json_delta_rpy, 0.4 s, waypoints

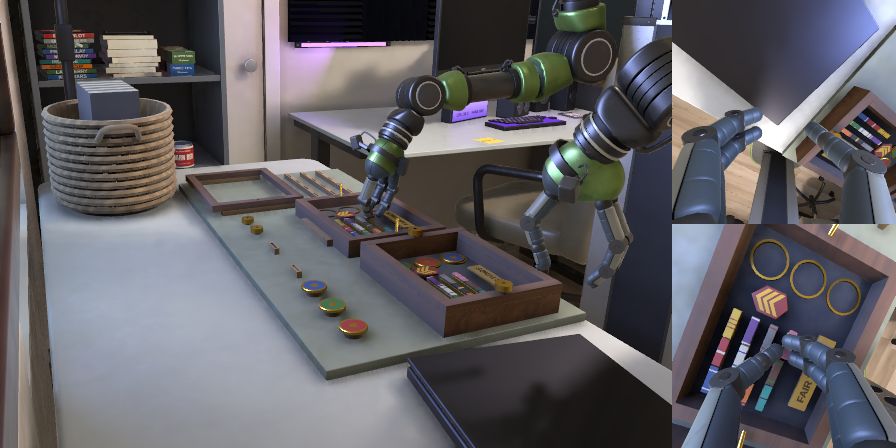R 341 -409 799, -9 -30 -95, -99 -7 11, 1, tips 0 -10 146, 12 7 146, -12 10 147. L 564 66 889, -1 0 -100, 8 -100 0, 47, tips 0 32 145, 12 -32 147, -12 -32 147. Base. Camera 1313 333 1196, -72 -61 -33, -66 75 2

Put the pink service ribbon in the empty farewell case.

{"right": {"position": {"x": -0.9, "y": 0.6, "z": 0.4}, "grip": 0.03, "thumb": {"thumb_x": 0.0, "thumb_y": -2.1, "thumb_z": -0.1}, "index": {"index_x": 0.0, "index_y": 2.0, "index_z": 0.0}, "middle": {"middle_x": 0.0, "middle_y": 2.1, "middle_z": 0.0}}, "left": {"position": {"x": 0.0, "y": -0.2, "z": 0.1}, "thumb": {"thumb_x": 0.0, "thumb_y": 0.3, "thumb_z": 0.0}, "index": {"index_x": 0.0, "index_y": -0.1, "index_z": 0.7}, "middle": {"middle_x": 0.0, "middle_y": -0.1, "middle_z": 0.7}}, "base": {"forward": 0.0, "left": -0.1, "turn_left": 0.0}}
